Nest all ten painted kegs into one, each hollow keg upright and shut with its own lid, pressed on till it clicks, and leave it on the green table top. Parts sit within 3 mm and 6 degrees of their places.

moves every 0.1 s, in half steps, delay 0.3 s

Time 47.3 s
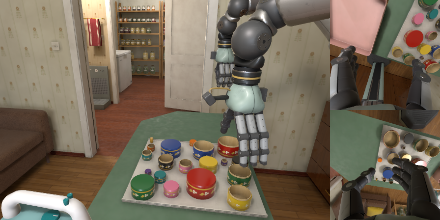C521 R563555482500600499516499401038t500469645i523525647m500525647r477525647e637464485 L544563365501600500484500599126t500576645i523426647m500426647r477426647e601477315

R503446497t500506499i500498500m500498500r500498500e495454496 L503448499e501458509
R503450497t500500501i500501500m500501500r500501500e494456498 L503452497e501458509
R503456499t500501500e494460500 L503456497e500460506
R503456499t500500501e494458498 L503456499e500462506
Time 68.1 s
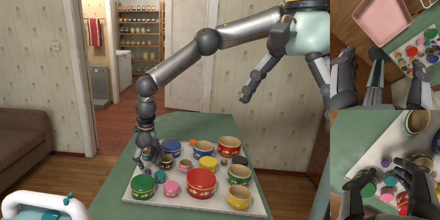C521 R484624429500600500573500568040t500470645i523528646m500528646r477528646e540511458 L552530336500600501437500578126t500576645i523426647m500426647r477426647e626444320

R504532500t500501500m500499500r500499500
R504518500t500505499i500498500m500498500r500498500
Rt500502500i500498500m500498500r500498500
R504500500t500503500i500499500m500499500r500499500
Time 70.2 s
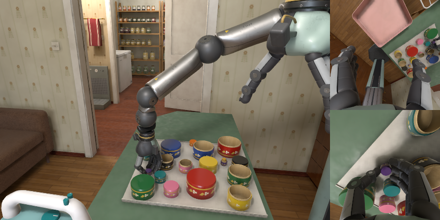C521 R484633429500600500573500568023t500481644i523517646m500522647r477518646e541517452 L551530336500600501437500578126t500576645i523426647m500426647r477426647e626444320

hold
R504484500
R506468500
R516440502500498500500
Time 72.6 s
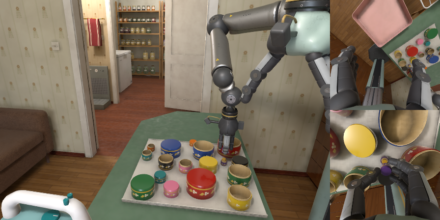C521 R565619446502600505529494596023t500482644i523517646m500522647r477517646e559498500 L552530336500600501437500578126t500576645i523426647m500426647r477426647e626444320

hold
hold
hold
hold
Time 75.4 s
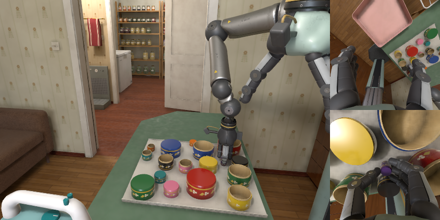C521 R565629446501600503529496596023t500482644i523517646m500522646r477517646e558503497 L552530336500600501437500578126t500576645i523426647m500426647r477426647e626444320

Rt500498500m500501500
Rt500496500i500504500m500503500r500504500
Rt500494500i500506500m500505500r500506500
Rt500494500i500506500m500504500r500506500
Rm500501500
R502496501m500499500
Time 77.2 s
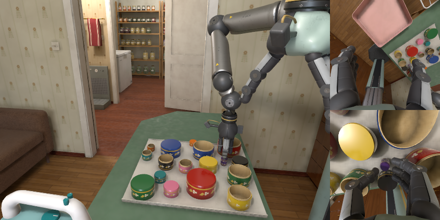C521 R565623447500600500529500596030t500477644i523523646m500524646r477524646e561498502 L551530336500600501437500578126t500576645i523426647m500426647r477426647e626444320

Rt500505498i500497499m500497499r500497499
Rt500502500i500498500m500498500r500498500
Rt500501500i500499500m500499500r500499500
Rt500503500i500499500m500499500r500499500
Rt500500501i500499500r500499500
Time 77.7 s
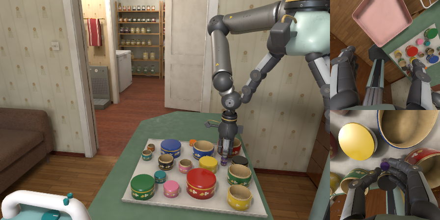C521 R565623446500600500529500596016t500483645i523516647m500516646r477516647e561498502 L552530336500600501438500578126t500576645i523426647m500426647r477426647e626444320

Rt500499500i500501500m500501500r500501500
Rt500502499i500498500m500498500r500498500
Rt500501500i500499500m500499500r500499500
Rt500499500i500501500m500501500r500501500
Rt500503500i500499500m500499500r500499500
Rt500505498i500498499m500498499r500498499
hold
Rt500499501i500500501m500500501r500500501
Rt500498501i500501501m500502501r500501501
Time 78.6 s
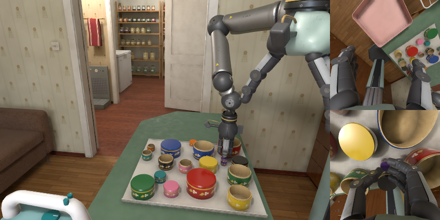C521 R565623446500600500529500596011t500486644i523514646m500515646r477514646e561498502 L552530336500600501437500578126t500576645i523426647m500426647r477426647e626444320

R502504501t500501500i500499500m500499500r500499500
R502512501t500498501i500499500m500498500r500499500
R504512500
R504510500
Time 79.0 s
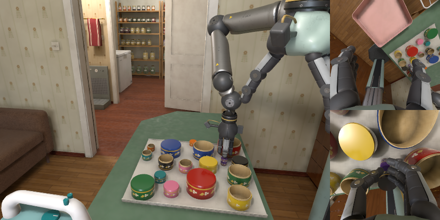C521 R565623446500600500529500596008t500488644i523513647m500514647r477513647e561498502 L552530336500600501437500578126t500576645i523426647m500426647r477426647e626444320

R503508499
R503510499
Rm500500501
hold
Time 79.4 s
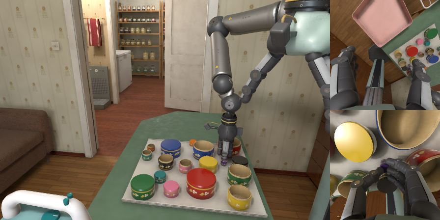C521 R565626447500600500529500596007t500487645i523512647m500512646r477512647e560499501 L552530336500600501437500578126t500576645i523426647m500426647r477426647e626444320

Rm500501502
hold
R503506499t500499500
R503498499m500502503
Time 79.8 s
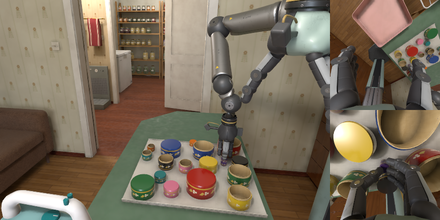C521 R565626447500600500529500596007t500487645i523512647m500511645r477512647e560500501 L552530336500600501437500578126t500576645i523426647m500426647r477426647e625444320

R503488499t500497500i500502500m500504503r500502500
R503480499m500504502
R503476499t500499500m500502500
R504482500t500496500i500504500m500504499r500504500
Rt500493500i500507500m500506499r500507500
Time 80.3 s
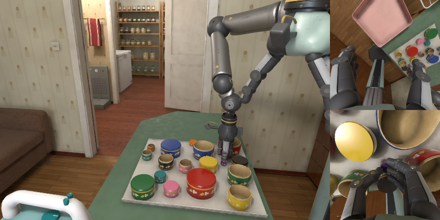C521 R565625447500600500529500596009t500486645i523512647m500513648r477512647e560499501 L551530336500600501437500578126t500576645i523426647m500426647r477426647e626444320

Rt500490500i500510500m500509499r500510500
Rt500490500i500511500m500510499r500510500
hold
Rr500504500
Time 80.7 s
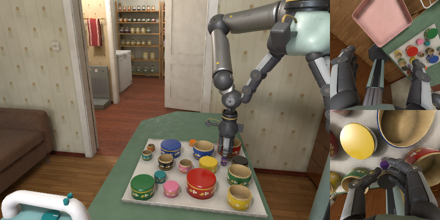C521 R565622447500600500529500596017t500482645i523516647m500517647r477516647e561497502 L552530336500600501437500578126t500576645i523426647m500426647r477426647e626444320

Rm500502500
hold
Rt500499500
hold
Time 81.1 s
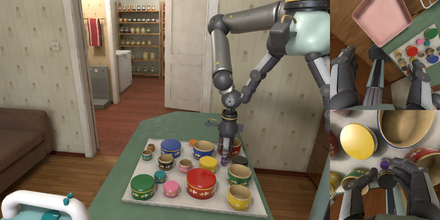C521 R565622447500600500529500596035t500473645i523526647m500526646r477526647e561497502 L551530336500600501437500578126t500576645i523426647m500426647r477426647e626444320

hold
R501504498
R501512496
R503524497
R503532499t500501500i500498500m500499500r500499500
R503528499t500503499r500498500
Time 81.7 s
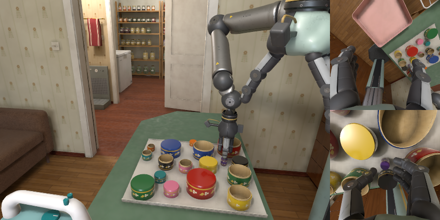C521 R565622446500600500529500596037t500472645i523527647m500527646r477527647e561497502 L552530336500600501437500578126t500576645i523426647m500426647r477426647e626444320

R502518501t500501500r500499500
hold
hold
Rt500501500i500498500m500499500r500498500
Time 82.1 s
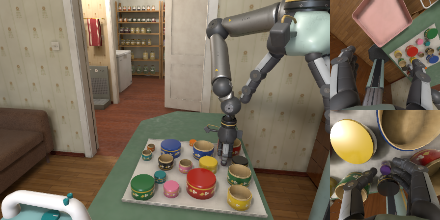C521 R565628446500600500529500596036t500472645i523526647m500526646r477526647e559501500 L551530336500600501437500578126t500576645i523426647m500426647r477426647e626444320

Rt500505500i500495500m500495500r500495500
Rt500508500i500495500m500492500r500495500
Rt500505500i500495500m500494500r500495500
Rt500505500i500495500m500495500r500495500
Rt500499500i500495500m500501500r500495500
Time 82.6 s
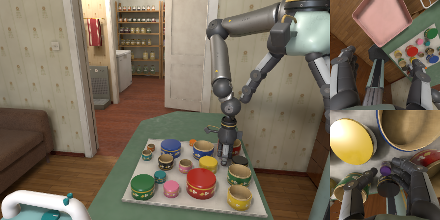C521 R565629446500600500529500596033t500474645i523524647m500525646r477524647e559502499 L552530336500600501437500578126t500576645i523426647m500426647r477426647e626444320

Rt500503499i500500499m500498499r500500499
Rt500506498i500500499m500497499r500500499
Rt500506498
Ri500499500m500496499r500499500
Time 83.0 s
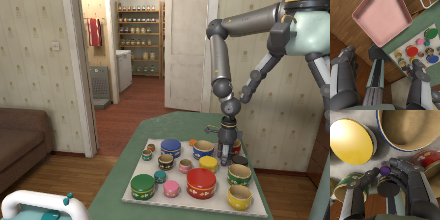C521 R565629446500600500529500596024t500478645i523517647m500520647r477518647e559502499 L552530336500600501437500578126t500576645i523426647m500426647r477426647e626444320

Rt500504499m500495499
hold
hold
R503494499m500494498
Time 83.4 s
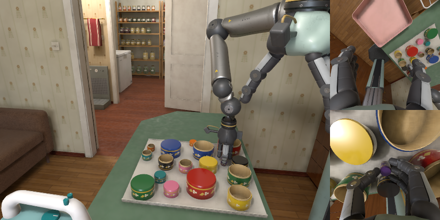C521 R565629446500600500529500596023t500480644i523517646m500521647r477518646e559502499 L552530336500600501437500578126t500576645i523426647m500426647r477426647e626444320

R503484499
R502464501
R495446502
R475430509500504500500
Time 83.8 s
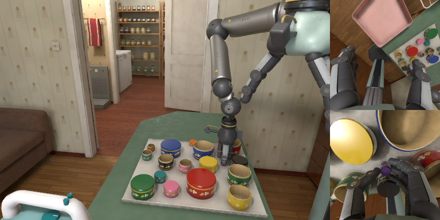C521 R565629446500600500529500596023t500480644i523517646m500521647r477517646e559502499 L552530336500600501437500578126t500576645i523426647m500426647r477426647e626444320

R449426519501506498500
R420440528503510499500
R396458538503512499500
R389476542503512499500
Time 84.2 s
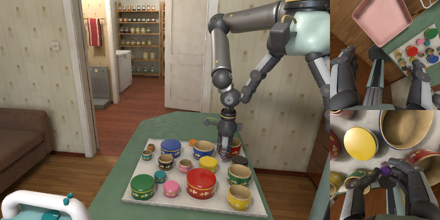C521 R562618447500600500530500595023t500480644i523517646m500521647r477517646e562495504 L552530336500600501437500578126t500576645i523426647m500426647r477426647e626444320

R387490541503514499500
R387496541502514501500
R387496541502512501500
R386496543502512501500
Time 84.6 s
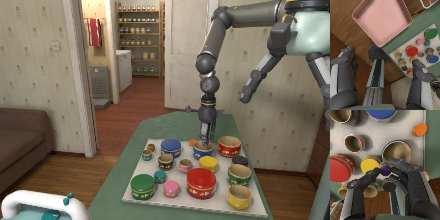C521 R545609453501600501537499593023t500480644i523517646m500521647r477517646e565489507 L552530336500600501437500578126t500576645i523426647m500426647r477426647e626444320

R389498542503514499500e461524458
R387498541504514500500
R388496537504512501500
R403500537502512501500
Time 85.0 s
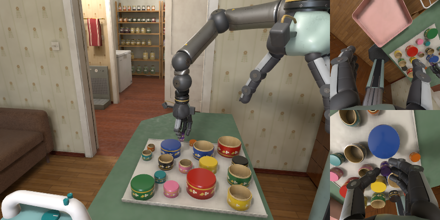C521 R519609463502600502546497589023t500480644i523517646m500521647r477517646e561493502 L551530336500600500438500578126t500576645i523426647m500426647r477426647e626444320

R418502532502510501500
R448512522504506501500
R478526511
R496538505
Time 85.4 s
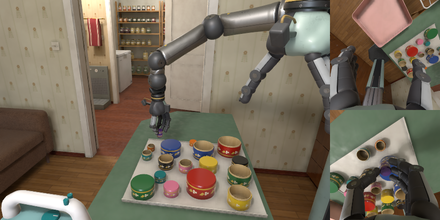C521 R492609472503600503555495583023t500480644i523517646m500521647r477517646e551499490 L551530336500600500438500578126t500576645i523426647m500426647r477426647e626444320

R502540501
R504528500
R504514500
hold
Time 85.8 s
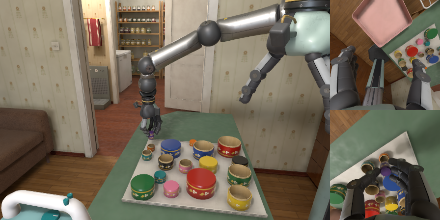C521 R484613475503600505557494582023t500480644i523517646m500521647r477517646e546505480 L551530336500600501438500578126t500576645i523426647m500426647r477426647e626444320

R504498500
hold
hold
hold
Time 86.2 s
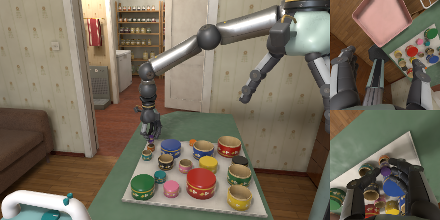C521 R484619475503600505557494582023t500480644i523517646m500521647r477517646e546507478 L551530336500600501437500578126t500576645i523426647m500426647r477426647e626444320

hold
hold
R507496499
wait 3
R504502500
R504508500498502499500
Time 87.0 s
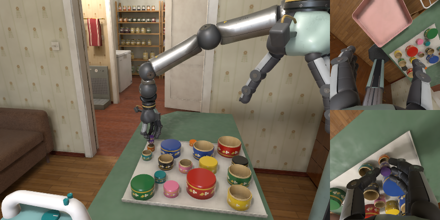C521 R484619475503600505557494582023t500480644i523517646m500521647r477517646e546507478 L551530336500600501437500578126t500576645i523426647m500426647r477426647e626444320

R504514500
R504518500
R504524500
R504526500
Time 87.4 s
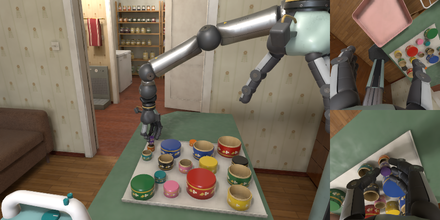C521 R484621475503600504558495581023t500480644i523517646m500521647r477517646e546508477 L552530336500600501437500578126t500576645i523426647m500426647r477426647e626444320

R504520500
R504510500
R505502498
R505498498
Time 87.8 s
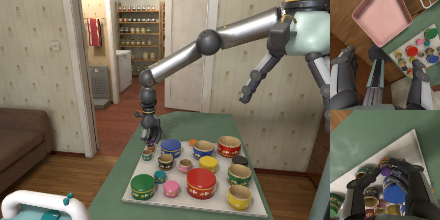C521 R484626475504600504558495581023t500480644i523517646m500521647r477517646e545512473 L551530336500600501437500578126t500576645i523426647m500426647r477426647e626444320

hold
hold
Rt500502500m500495499
Rt500501500m500498500
Rt500500499m500501500
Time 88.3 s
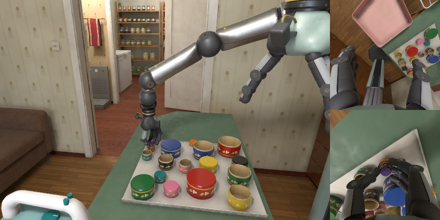C521 R484628475503600504558495581023t500480644i523517646m500521647r477517646e545514471 L552530336500600501437500578126t500576645i523426647m500426647r477426647e626444320

Rt500499500i500501500r500501500
Ri500502500m500501500r500502500
Rt500498500m500501500
Rt500497500i500504500m500503500r500504500
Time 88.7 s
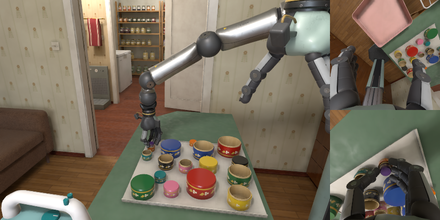C521 R484628475503600504558495581024t500480645i523517646m500522647r477517646e545514471 L551530336500600501437500578126t500576645i523426647m500426647r477426647e626444320

Rt500495500i500507500m500505500r500507500
Rt500495500m500504499
Rm500501499
Ri500503501r500502501
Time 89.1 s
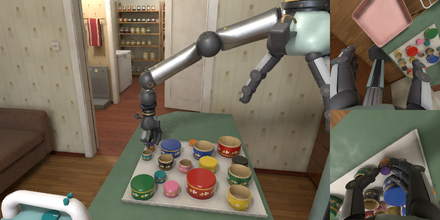C521 R484628475503600504558495581029t500477645i523520646m500524647r477520646e545514471 L551530336500600501437500578126t500576645i523426647m500426647r477426647e626444320

Rm500499500
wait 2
R509484499t500496501i500503500m500504501r500504500
R514470501t500492501i500507500m500507501r500507500
R534452507t500492500i500507500m500507500r500508500
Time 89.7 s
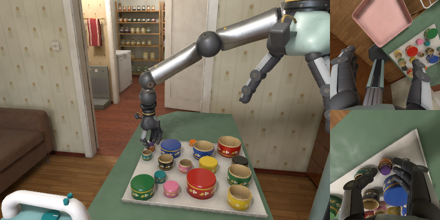C521 R484628475503600504558495581035t500473645i523526647m500526646r477525647e545514471 L551530336500600501437500578126t500576645i523426647m500426647r477426647e626444320

R557440514499500502500
R585450523497502503500
R609470529
R620486529497504501500m500501500
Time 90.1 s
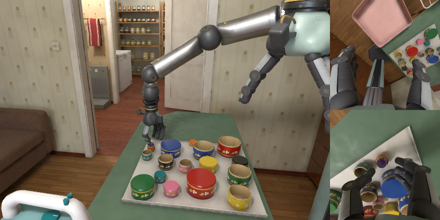C521 R488621476503600504558495581047t500467645i523532647m500532647r477532647e547508480 L551530336500600501438500578126t500576645i523426647m500426647r477426647e626444320

R621494527497504501500
R623498528496504500500
R618500528495504502500
R596498523
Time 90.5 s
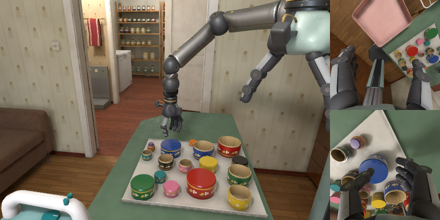C521 R508615481501600503560497580051t500465645i523533647m500533647r477534647e560494502 L552530337500600500437500578126t500576645i523426647m500426647r477426647e626444320

R574498519
R541504510
R516510504
R504512500
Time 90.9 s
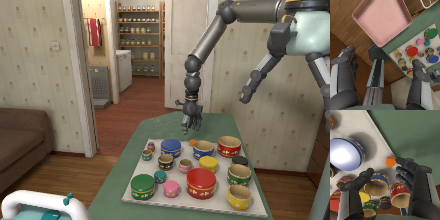C521 R532615487500600501562500579051t500465645i523533647m500534647r477534647e571483512 L552530336500600501437500578126t500576645i523426647m500426647r477426647e626444320

R503508499
hold
R502498501
hold
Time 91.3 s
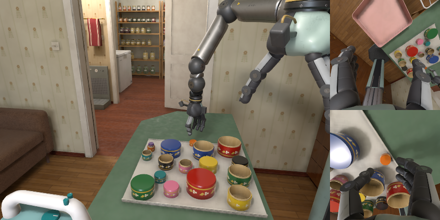C521 R537618488500600500562500579051t500465645i523533647m500534647r477534647e572482512 L551530336500600501437500578126t500576645i523426647m500426647r477426647e626444320

hold
R503498499
hold
hold
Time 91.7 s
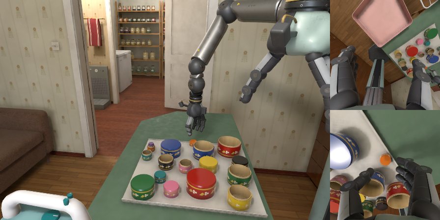C521 R537618488500600500562500579051t500465645i523533647m500534647r477534647e572482512 L552530336500600501437500578126t500576645i523426647m500426647r477426647e626444320

R502498501
hold
R503498499
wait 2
R502504501
R502514501
R502530501
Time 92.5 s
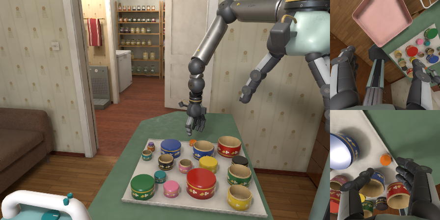C521 R537618488500600500562500579051t500465645i523533647m500534647r477534647e572482512 L552530336500600501437500578126t500576645i523426647m500426647r477426647e626444320

R502544501
R502552501
R502550501t500502500i500498500m500498500r500498500
R503534499t500505500i500495500m500495500r500495500
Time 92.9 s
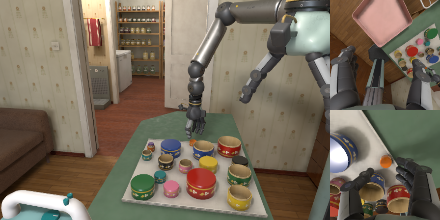C521 R536622488500600500562500579051t500465645i523533647m500534647r477534647e570484511 L552530336500600501437500578126t500576645i523426647m500426647r477426647e626444320

R504518500
Rt500503500i500498500m500499500r500498500
R503500499t500509498i500495499m500496499r500495499
Rt500503500i500497500m500497500r500497500
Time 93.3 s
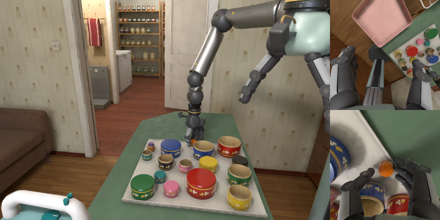C521 R536633488500600500562499579046t500467645i523531647m500531647r477531647e566491507 L551530336500600501438500578126t500576645i523426647m500426647r477426647e626444320

Rt500505500i500494500m500494500r500494500
Rt500506501i500493500m500492501r500492500
Rt500509500i500490500m500490500r500490500
Rt500501500i500499500m500499500r500499500
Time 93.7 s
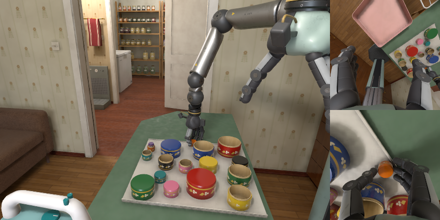C521 R537633488500600500562500579037t500472644i523526647m500527646r477527647e566492507 L552530336500600501437500578126t500576645i523426647m500426647r477426647e626444320

Rt500509497i500498499m500495498r500498499
Rt500517493i500495497m500490496r500495497
Rt500522491i500491496m500486495r500491496
Rt500518492m500484495
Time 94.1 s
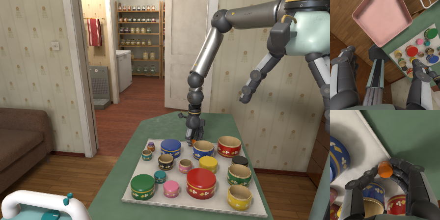C521 R536633488500600500562500579033t500475646i523519647m500525648r477519647e566492507 L552530336500600501437500578126t500576645i523426647m500426647r477426647e626444320

Rt500518493i500493498m500477493r500493498
Ri500495499
Ri500496500m500476493
Ri500497500
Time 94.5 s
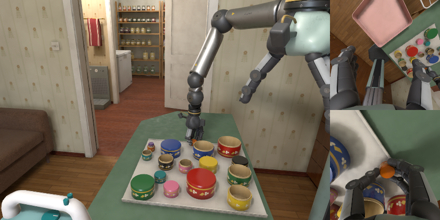C521 R536633488500600500562500579030t500480643i523514644m500529647r477516644e566492507 L551530336500600501437500578126t500576645i523426647m500426647r477426647e626444320

R502496501
R500486500
R496472499
R476446490
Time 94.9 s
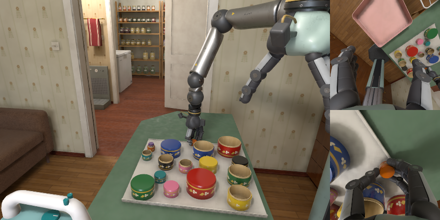C521 R536633488500600500562500579030t500480643i523513644m500528647r477515644e566492507 L552530336500600501437500578126t500576645i523426647m500426647r477426647e626444320

R452428485501502498500
R421430477503502497500
R401448473504500495500
R388470468504500495500
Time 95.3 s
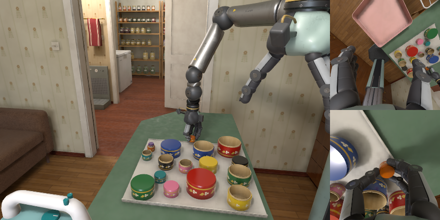C521 R532625487500600500562500579030t500480643i523513644m500528647r477515644e567489508 L552530336500600500437500578126t500576645i523426647m500426647r477426647e626444320

R386490467506500496500
R386498467506500496500
R392500469504500495500e426558389
R408498472503500497500e433542383
